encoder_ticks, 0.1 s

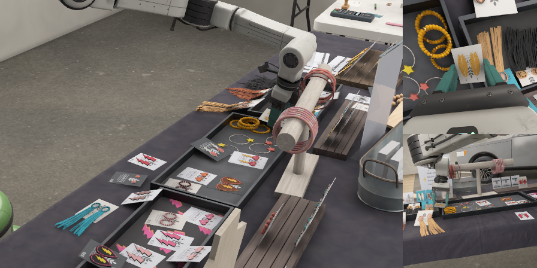R joints -5 79 93 53 -72 -93 -1, 886 -206 36, 0 28 -96, 76 63 18, 60. Torso joints 338. Camera -20 -1802 823, 35 84 -43, 93 -36 6
1993,2942,3111,2652,1225,995,2040,60,338

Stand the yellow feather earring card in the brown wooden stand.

1978,2955,3104,2689,1221,977,2024,58,338
